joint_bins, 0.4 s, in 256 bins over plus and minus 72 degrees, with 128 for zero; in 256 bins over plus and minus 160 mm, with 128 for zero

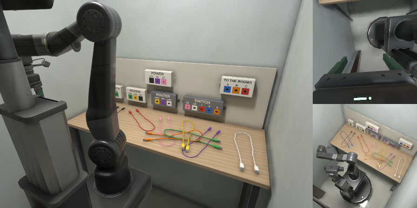R joints -111 2 90 0 88 111, 5 324 289, 0 0 -100, 0 -100 0, 110. Torso joints 383. Base. Camera -345 -433 555, 81 43 -39, 46 -89 -2

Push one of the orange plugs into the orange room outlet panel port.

128 128 128 128 128 128 255 124 128 128 128
